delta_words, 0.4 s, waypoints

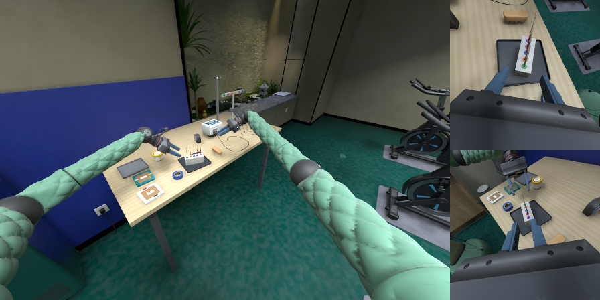R -29 413 853, -85 48 -22, -25 1 97, 25. L -286 506 777, 69 68 24, 32 0 -95, 66. Camera 1410, 0 53 85, 100 0 0

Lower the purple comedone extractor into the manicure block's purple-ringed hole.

R right 0 L left 21 up 26 near 6 tipaway 0
